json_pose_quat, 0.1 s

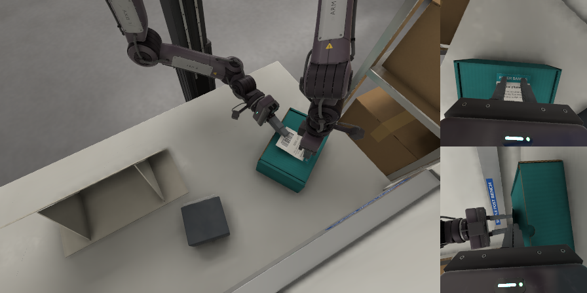R 494 -36 108, 98 -3 -17, -17 1 -99, 0. L 585 -17 104, 12 5 -99, 33 -94 0, 30. Base. Camera 665 -385 734, -38 23 -90, 62 79 -6
{"right": {"position": [0.494, -0.036, 0.108], "rotation": [0.450, -0.533, 0.549, -0.461], "gripper": 0.000}, "left": {"position": [0.585, -0.017, 0.104], "rotation": [0.013, -0.984, -0.167, -0.065], "gripper": 0.030}, "base": [0.000, 0.000, 0.000]}

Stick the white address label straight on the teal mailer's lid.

{"right": {"position": [0.493, -0.036, 0.104], "rotation": [0.450, -0.533, 0.549, -0.460]}, "left": {"position": [0.587, -0.015, 0.095], "rotation": [0.012, -0.984, -0.167, -0.067]}}
